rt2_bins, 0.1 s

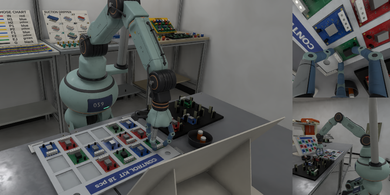R 540 2 10, 1 0 -100, -55 83 0, 48, tips 0 -29 147, 33 20 146, -25 13 147. Base. Camera 1119 -484 528, -74 54 -40, 57 82 5

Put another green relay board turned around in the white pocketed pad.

0 128 128 128 128 128 128 169 128 127 128 129 129 128 125 130 129 128 128 128
